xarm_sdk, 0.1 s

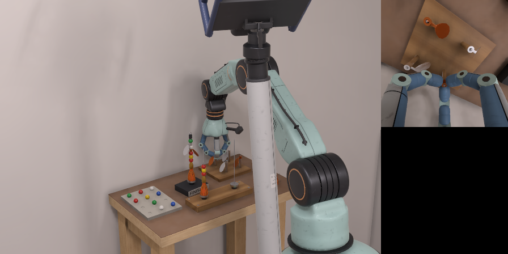R 604 -152 47, 0 0 -100, 0 100 0, 6, tips 0 -12 133, 10 6 133, -9 5 133. Base. Camera -991 1041 937, 77 -53 -36, -57 -82 -2
arm.set_servo_cartesian([603.9, -152.4, 46.5, 180.0, -0.3, 179.9])
arm.set_gripper_position(38)
arm.move_thumb(0.0, -11.7, 132.9)
arm.move_index(9.7, 5.5, 133.0)
arm.move_middle(-9.4, 5.4, 132.7)
base.move(0.0, 0.0, 0.0)

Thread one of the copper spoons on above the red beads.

arm.set_servo_cartesian([603.8, -152.3, 46.5, 180.0, -0.3, 179.9])
arm.set_gripper_position(0)
arm.move_thumb(0.0, -11.7, 131.9)
arm.move_index(8.7, 5.5, 132.0)
arm.move_middle(-8.3, 5.4, 131.7)
